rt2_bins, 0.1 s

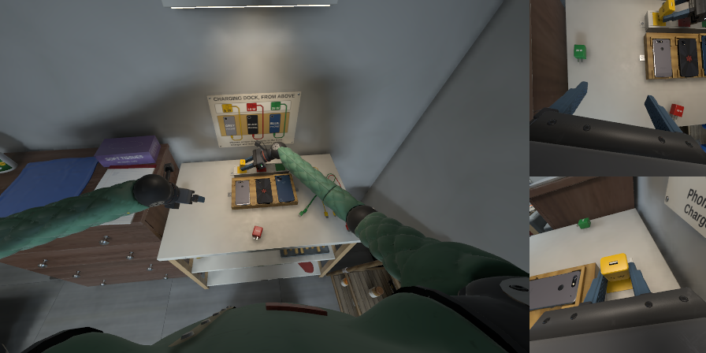R 845 34 859, 1 89 -45, 100 -1 0, 37. L 567 240 1001, 46 -12 -88, -26 -96 0, 102. Base. Head -6 50. Camera 137 -5 1611, 63 -7 -77, -10 -99 0

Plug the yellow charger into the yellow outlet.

0 128 128 128 128 128 128 191 128 128 128 128 128 128 19 128 128 128 128 128
